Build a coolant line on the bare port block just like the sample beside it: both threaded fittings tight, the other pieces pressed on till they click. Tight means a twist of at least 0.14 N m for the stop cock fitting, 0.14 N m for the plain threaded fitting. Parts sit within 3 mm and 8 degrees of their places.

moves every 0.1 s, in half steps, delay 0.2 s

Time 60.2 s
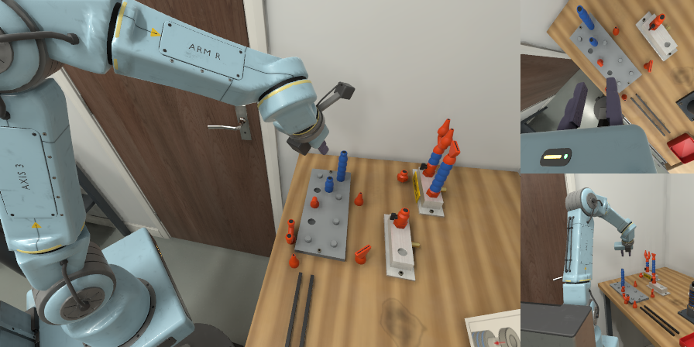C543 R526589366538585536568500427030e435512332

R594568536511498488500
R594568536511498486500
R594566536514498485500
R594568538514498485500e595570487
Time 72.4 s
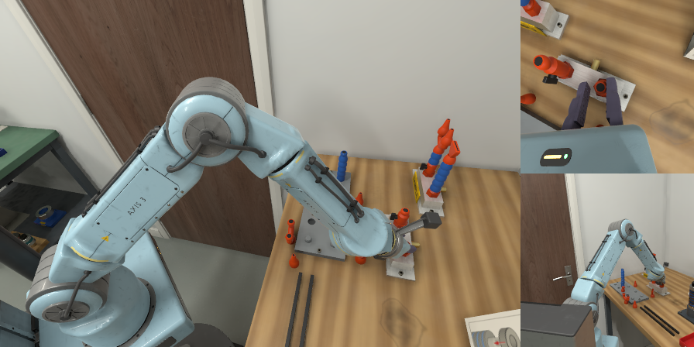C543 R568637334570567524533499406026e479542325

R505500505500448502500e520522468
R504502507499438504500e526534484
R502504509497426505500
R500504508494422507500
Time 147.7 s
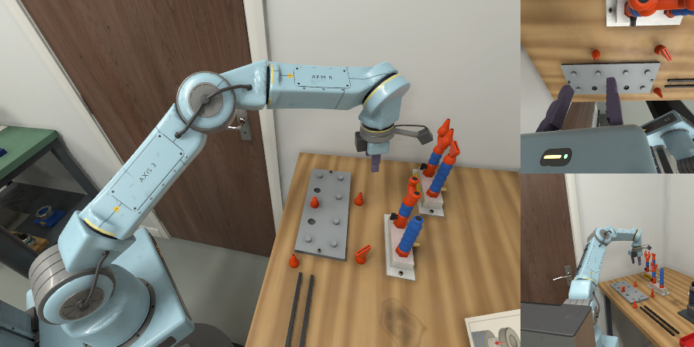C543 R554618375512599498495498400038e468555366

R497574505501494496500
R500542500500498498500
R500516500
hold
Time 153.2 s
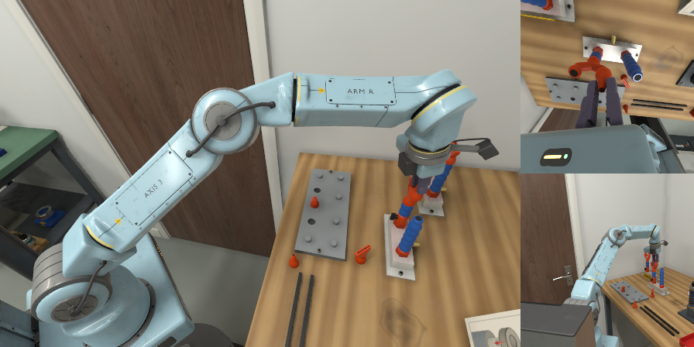C543 R570605348517599500507499400012e480554347

R500510500
R500514500
R500516500
R500518500
R500520500
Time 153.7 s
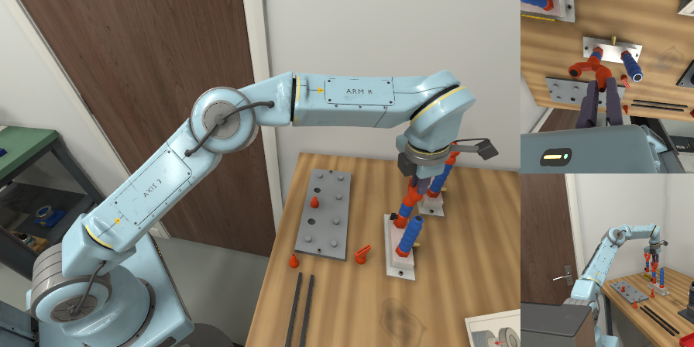C543 R570606348518598501507499400012e480554347

R500522500
R500526500
R502528500
R502528500
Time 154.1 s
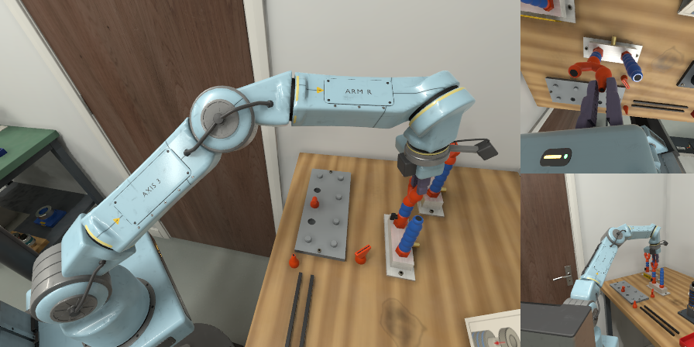C543 R570606348518598501507500400012e479554347

R500530500
R500534500
R502536500
R502502500500500502500
hold
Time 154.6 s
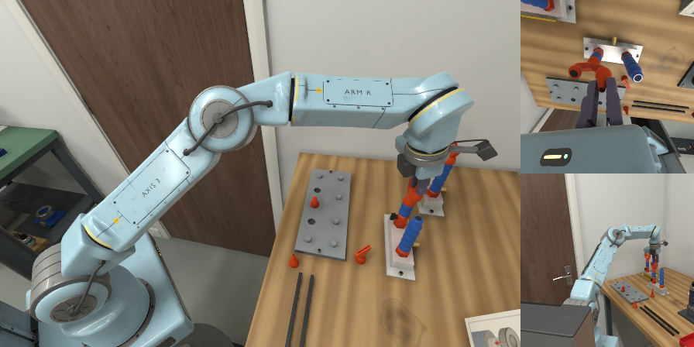C543 R570606348519598501507500400012e479554348

hold
hold
hold
hold
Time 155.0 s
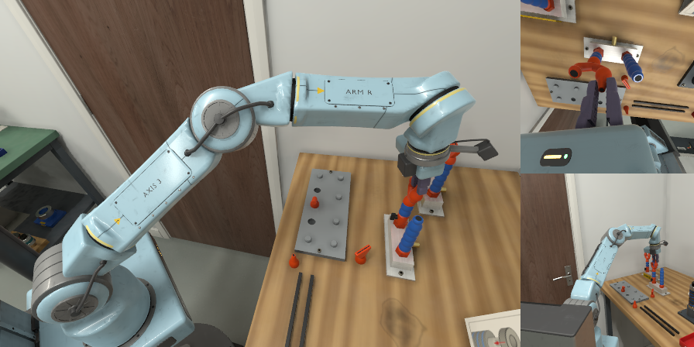C543 R570606348518598501507500400012e479554347

R500500500498500501500
R500496500
hold
hold
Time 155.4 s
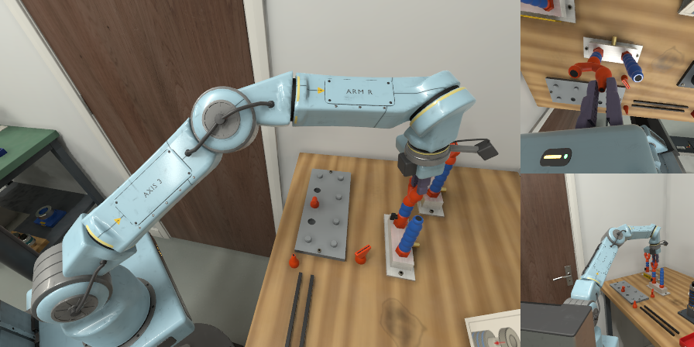C543 R570606348517598500507499400012e480554347

R498496500500500500512
hold
hold
hold
hold
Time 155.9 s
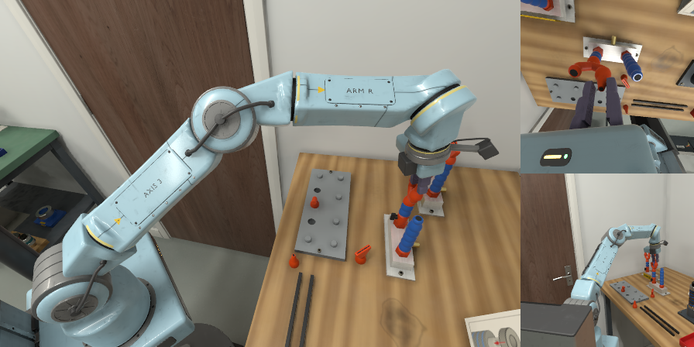C543 R570605348517598500507499400025e480554347

hold
R501494494
R498484489500498500500
R482468488500494500500
R462460489502490499500
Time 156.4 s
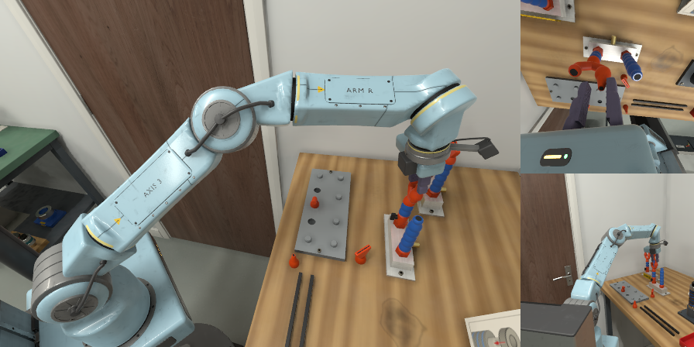C543 R570604348517599500507499400024e480553346

R443480489502484499500
R430506484500480498500
R424522482501478496500
R418534481501472496500
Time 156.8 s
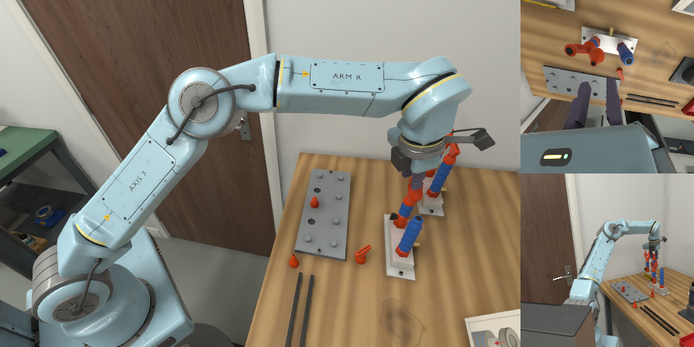C543 R560599345518598503517500401024e468541349

R412546479501464496503
R406556480503458495500
R404560480503456495500
R406566480503454495500
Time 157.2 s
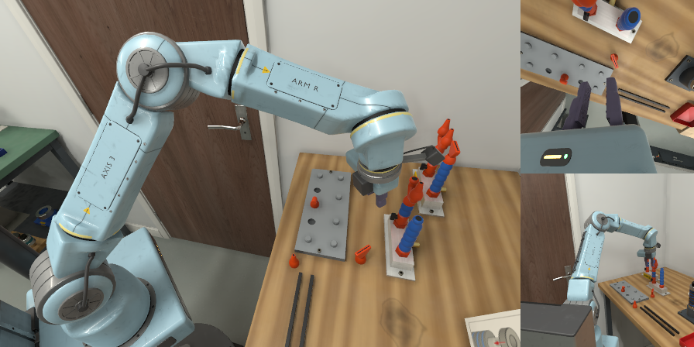C543 R542608341521597509539500408027e455528348

R408568481505456495500
R410570481505460497500
R412572481505466497500
R425568487502476499500
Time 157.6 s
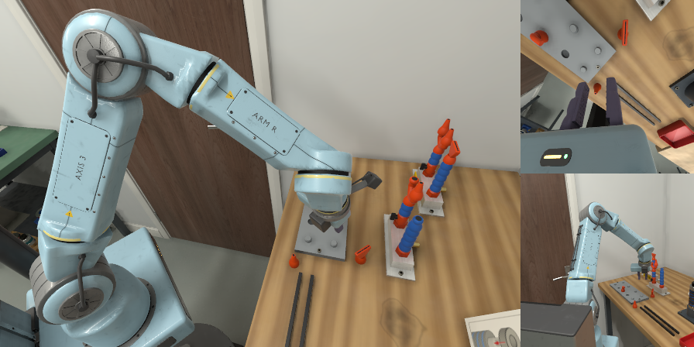C543 R521622336521596519567500426027e450521339

R441560488502484500500
R466538494500490500500
R488514497500496500500
hold
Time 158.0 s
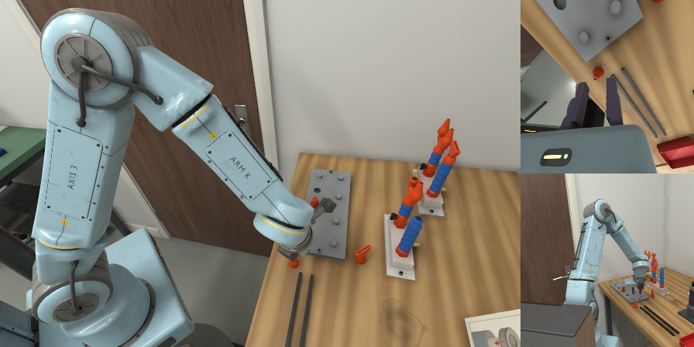C543 R506636333519595524578500438028e452521334

hold
hold
hold
R499514506
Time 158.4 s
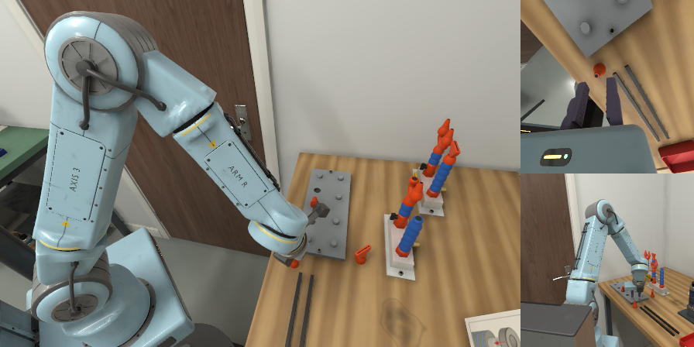C543 R506637333519595524579500438027e452521334

R496530509
R496538507
R498538501
R498530501
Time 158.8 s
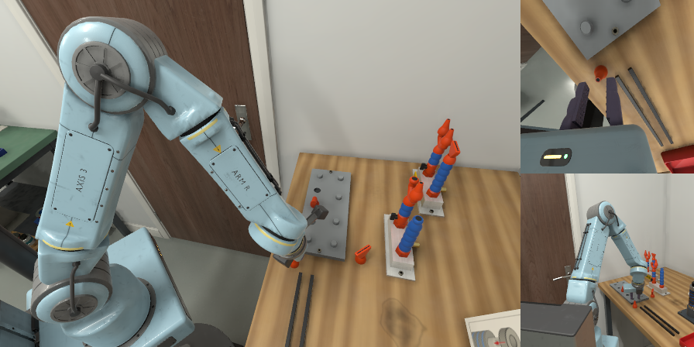C543 R505642334518595524579500438027e456523334

R495522503500500500491
R495514505
R495510505
hold
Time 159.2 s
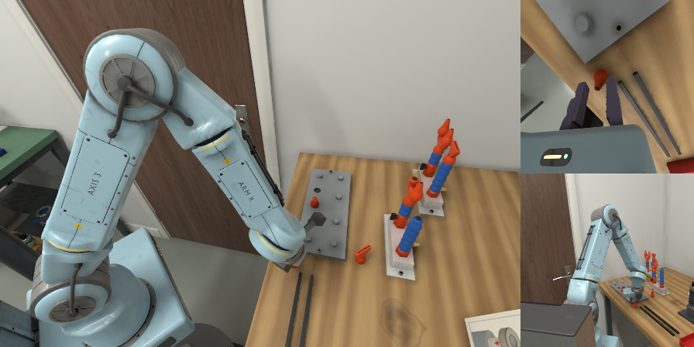C543 R504647335518595524579500438027e460526334

R498500501
hold
R500500500500500500481
hold
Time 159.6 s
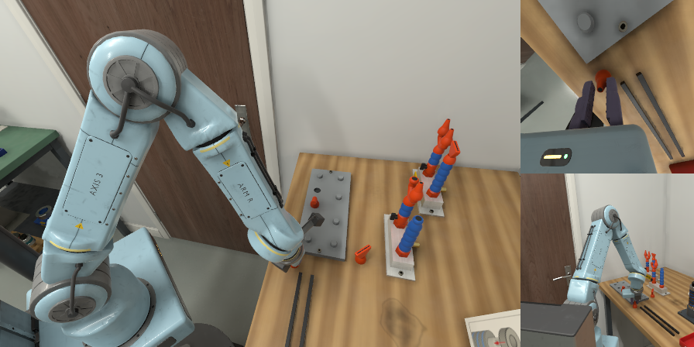C543 R504648335518595524579500438018e460526335

hold
hold
hold
hold
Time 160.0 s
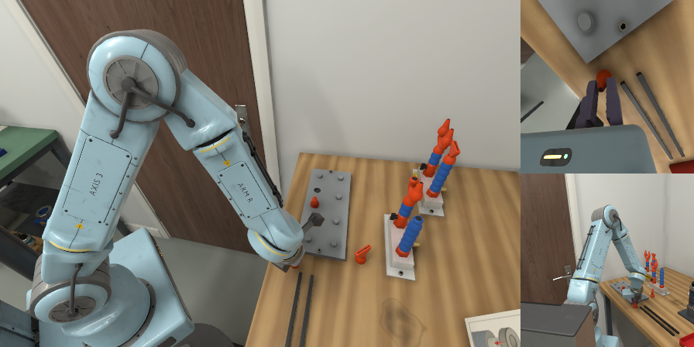C543 R504648335518595524579500438013e460526334

R507468504500502500500
R521436507
R540420513500504498500
R563416521500508500500
R577416524500510500500
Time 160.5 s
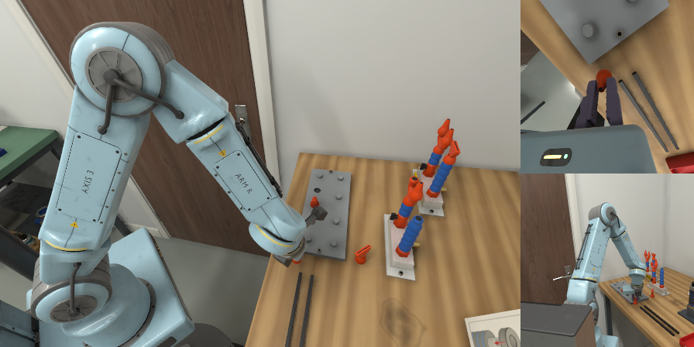C543 R507639336519595524578500437013e453522335

R580418525500512500500
R586422526500514500500
R588426529500516500500
R591428532500516498500
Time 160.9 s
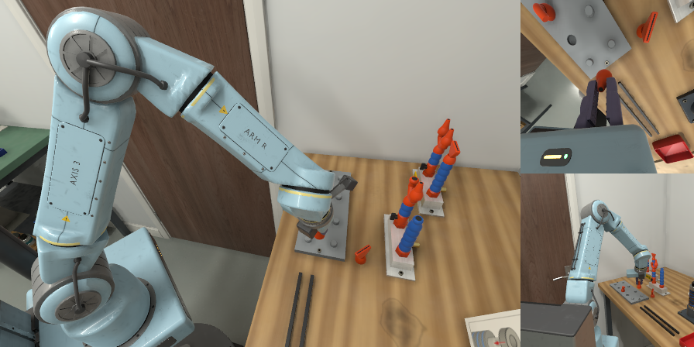C543 R524620342520595523573501431013e450522340

R594432530500514498500
R597436531500514500500
R597442531500514500500
R590454529500512498500
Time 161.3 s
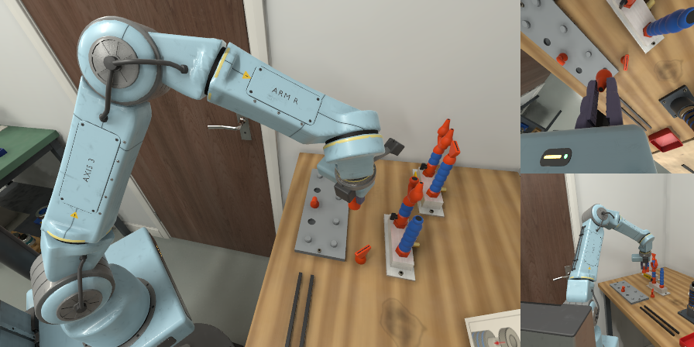C543 R544604349523595520565500424013e458529344

R584468528500510498500
R578484525500508498500
R567514522
R548534515502502500500
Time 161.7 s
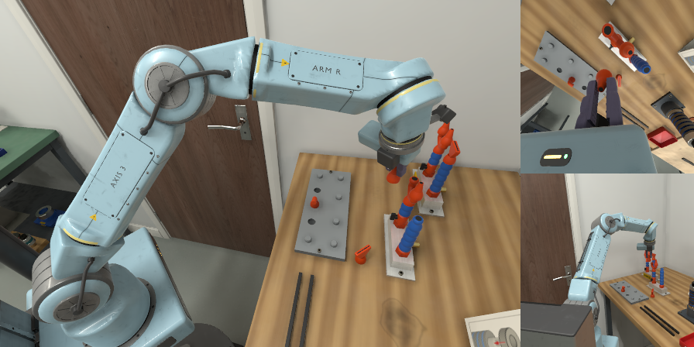C543 R563595355525595517558500418013e471541344

R523526507502502500500
R506508501
hold
hold
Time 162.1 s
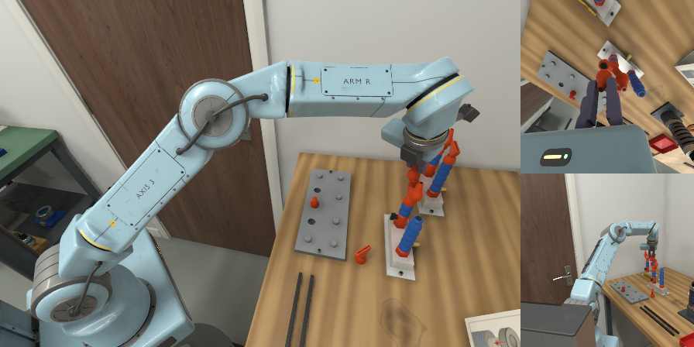C543 R571599358525595517556501417013e477548344

R509506506
R514512511
R514516509
R509516506
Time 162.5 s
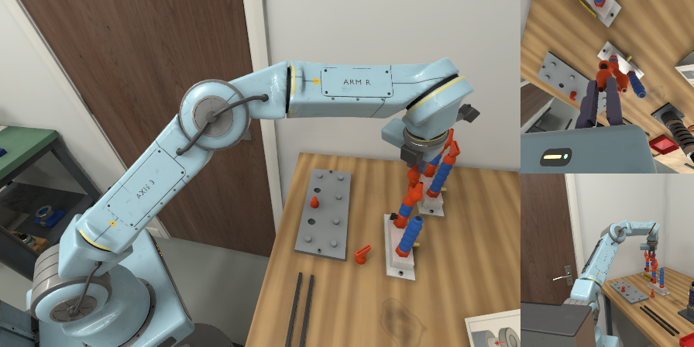C543 R572600358525595518556500417013e479550344

R503510503
R502508500
R500508500
R500510500
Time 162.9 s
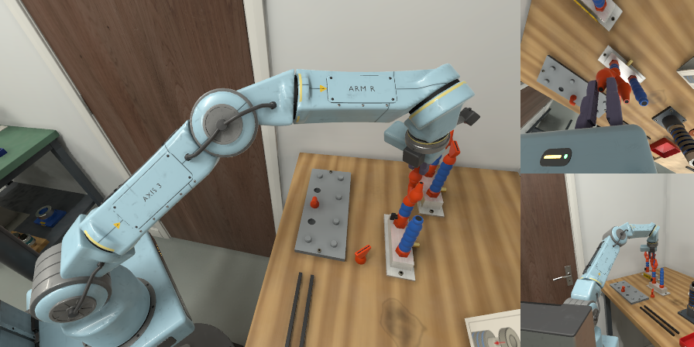C543 R574603360525595518556500417013e480552344

R500512500
R498512500
hold
R500500500
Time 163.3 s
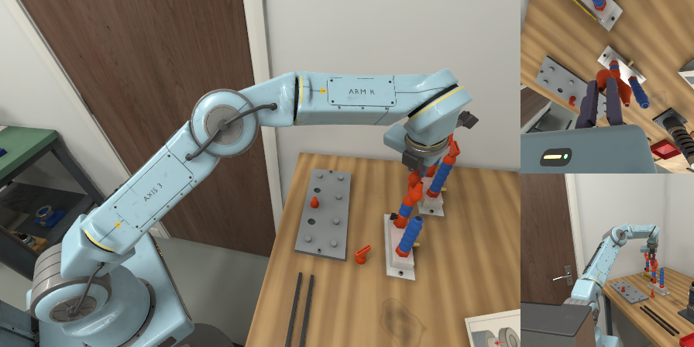C543 R574605359525595518556501417013e480553345

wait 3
R500502500
hold
R500506500
R500508500
R500512500
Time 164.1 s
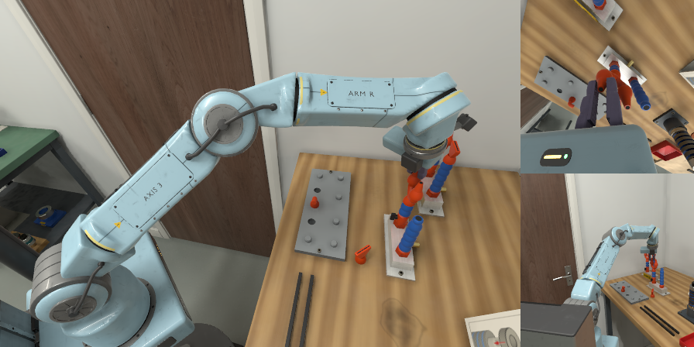C543 R574606360525595518556501417013e480553345

R500514500
R500516500
R500518500
R500520500
R500524500
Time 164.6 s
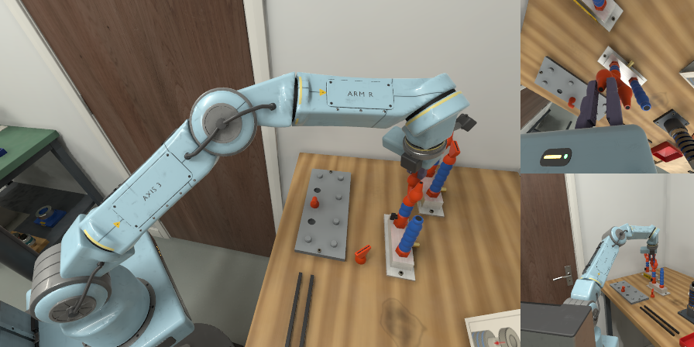C543 R574606360526595518556501417013e480552345

R500526500
R500528500
R500528500
R500532500
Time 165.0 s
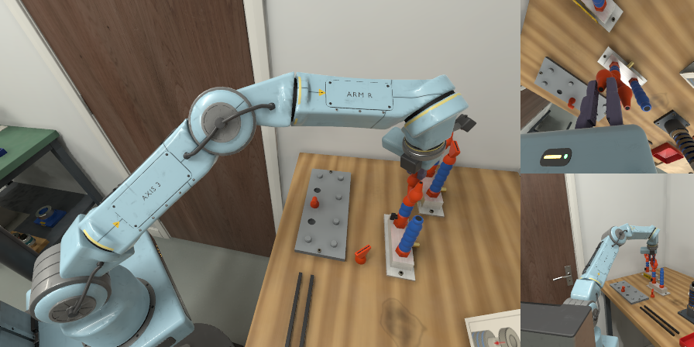C543 R574606359527595519556501417013e480552345

R500534500
R502502500500500500500
R502502500498500501500
R502502500498500501500
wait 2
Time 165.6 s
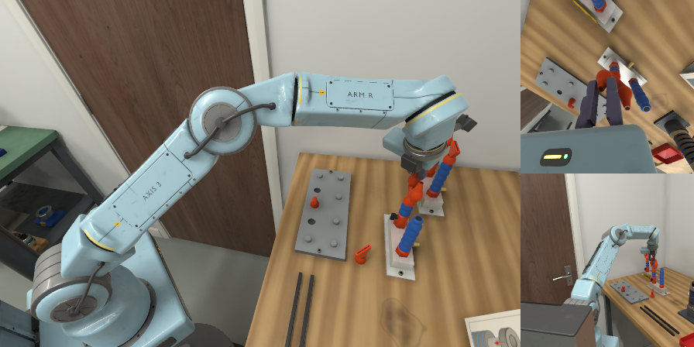C543 R574606359526595518556500417013e480552345

hold
R498500500498500501500
R500496500
R500496502
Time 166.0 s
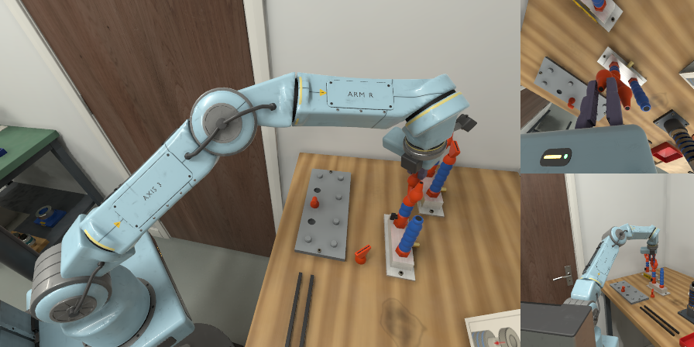C543 R574606359526595518556500417013e480552345

hold
hold
R500500500
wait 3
R500500500500500500512
hold
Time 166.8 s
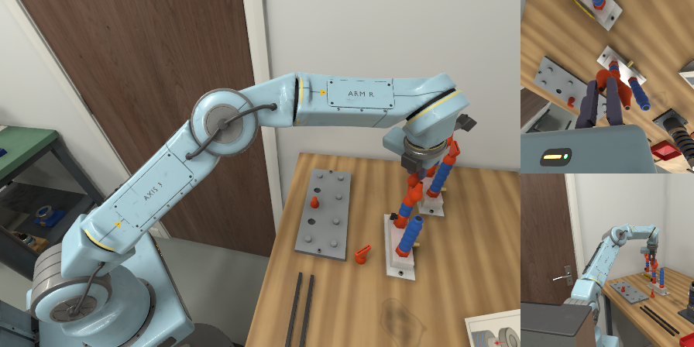C543 R574606359525595517556500417013e480553345

hold
hold
hold
hold
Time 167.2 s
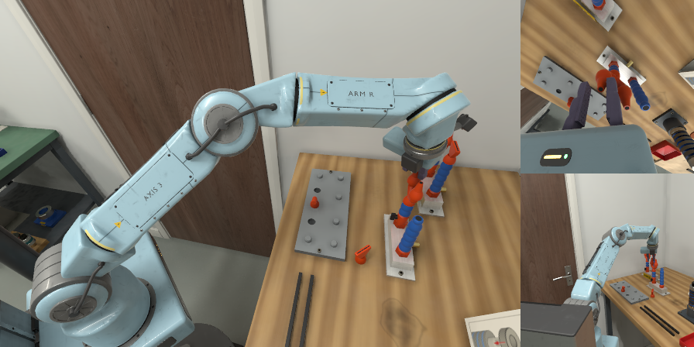C543 R574606359525595517556500417025e480553345

R503492497
R502480492
R494464490
R481454492502500499500
R464470485503502497500
R450492476503502495500
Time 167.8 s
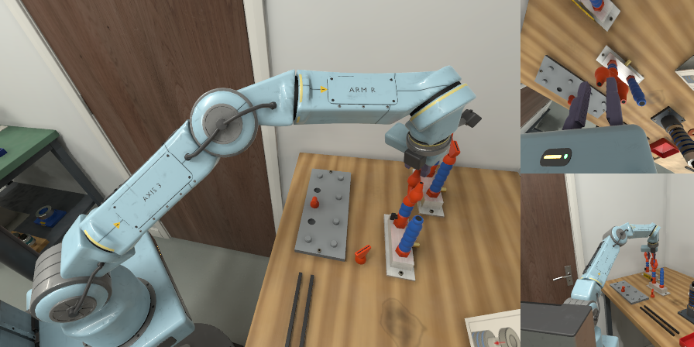C543 R573600358525595517556500417025e478549344

R443506472504502493500
R444522466506504491500
R450544460509504488500
R455560457509504486497
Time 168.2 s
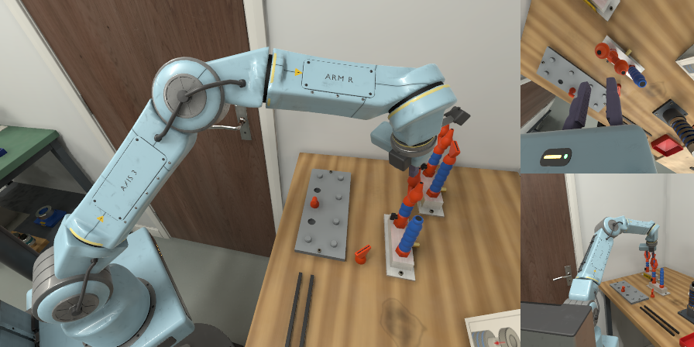C543 R562599353531593520555500416025e466536345

R457572457510506484497
R463580458510506484500
R472578463508504485500
R479574466507502487500e521496447
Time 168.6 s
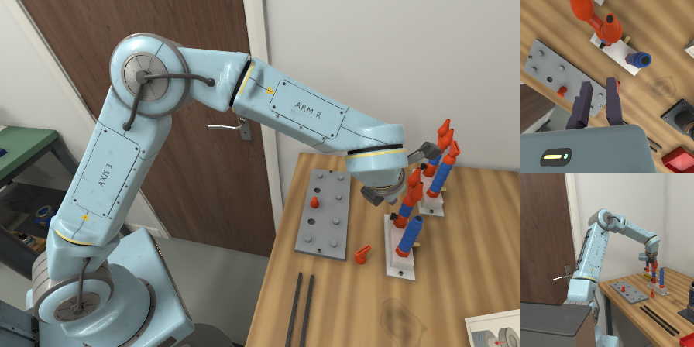C543 R552613343542587525551500414022e461529340

R480568471506502491500e526504449
R484568472504502493500
R490558481501502494500
R494532490
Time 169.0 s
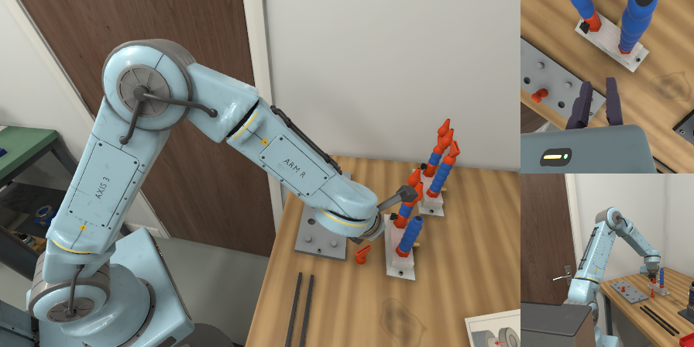C543 R548629336550582528549500413022e467530330

R499510498
hold
hold
R497514505
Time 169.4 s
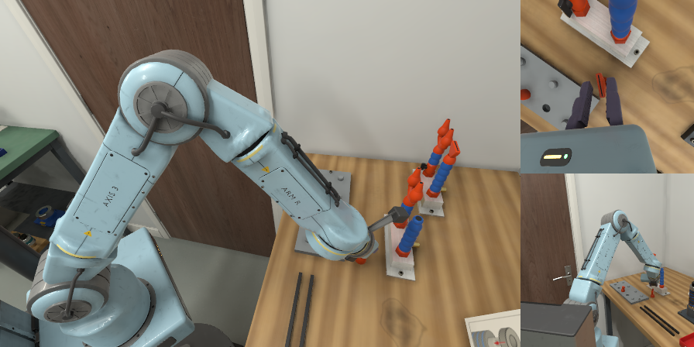C543 R547635334552581528548500412022e469532329

R494528509502502500500
R496540507
R498544501
R497540503
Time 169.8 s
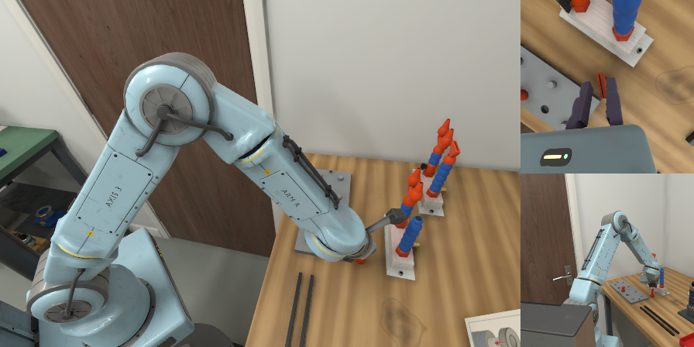C543 R546639335552581528547501412022e471535331

R497526505500500500493
R497514505
R497510505
hold
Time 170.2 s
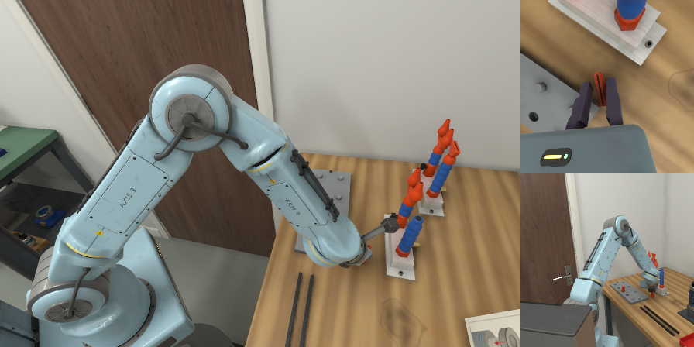C543 R546646336552581528547501412020e474539333

R499500504
hold
R500500502500500500485
hold
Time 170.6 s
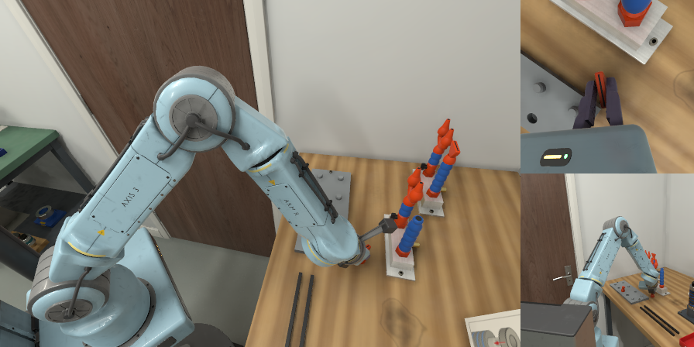C543 R545647337552581528547501412015e474539334

hold
hold
hold
hold
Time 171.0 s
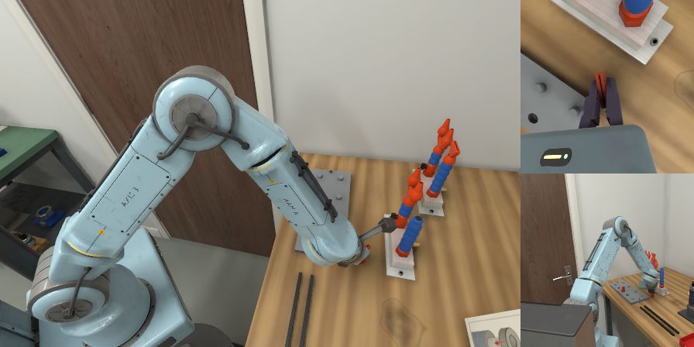C543 R545647337552581528547501412009e474539334

R500468498500496500500
R502436499500488500500
R506416499500476500500e467460482
R510414500500464500500e470470489
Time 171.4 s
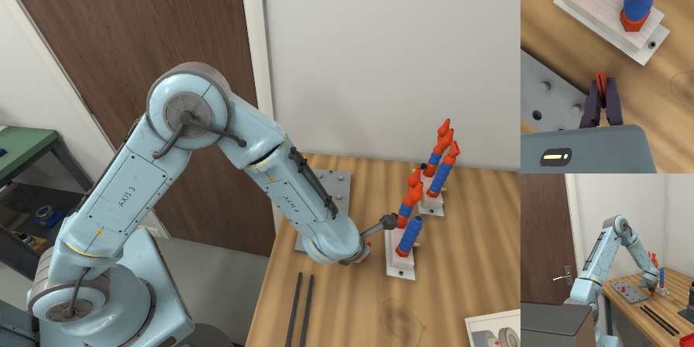C543 R545640337551581530551500414009e471535331

R516408504500452500500e480476479
R525398498500442500500
R538398497500438500500
R546406496500442502500
